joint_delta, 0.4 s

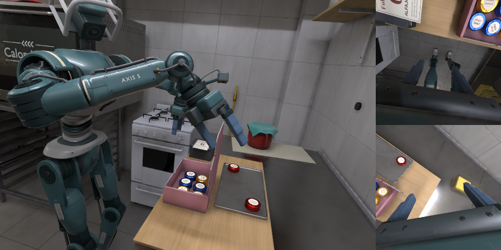R joints 87 48 -69 82 67 -74 -16, 652 -295 339, 63 4 -78, 60 -66 45, 110. L joints 74 38 -73 110 85 -102 69, 403 135 189, -9 0 -100, -2 -100 0, 63. Torso joints 492. Base. Camera 672 -794 529, -22 93 -31, 96 26 10

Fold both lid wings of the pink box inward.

R420439626457593319544500 L494499504500495499499500 T502 B500500500
